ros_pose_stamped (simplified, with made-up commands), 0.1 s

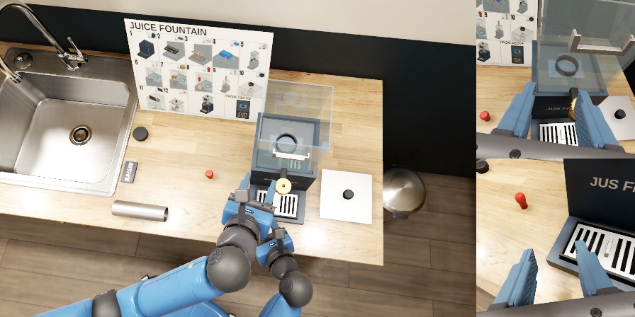R 584 -111 93, 51 65 -56, 79 -62 0, 46. L 630 -82 293, 83 14 -54, 16 -99 1, 47. Base. Camera 463 -135 992, 27 17 -95, 47 -88 -2
right_pose: {position: {x: 0.5841, y: -0.1110, z: 0.0928}, orientation: {x: -0.796, y: -0.386, z: -0.419, w: 0.205}}
right_gripper: {position: 0.0462}
left_pose: {position: {x: 0.6296, y: -0.0819, z: 0.2932}, orientation: {x: -0.875, y: -0.074, z: -0.478, w: 0.037}}
left_gripper: {position: 0.0473}
base: {forward: 0.0000, left: 0.0000, turn_left: 0.000}

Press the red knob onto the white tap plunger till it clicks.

right_pose: {position: {x: 0.5994, y: -0.0527, z: 0.0860}, orientation: {x: -0.794, y: -0.387, z: -0.421, w: 0.206}}
left_pose: {position: {x: 0.6399, y: -0.0313, z: 0.3265}, orientation: {x: -0.868, y: -0.095, z: -0.486, w: 0.050}}
base: {forward: 0.0000, left: 0.0001, turn_left: 0.000}
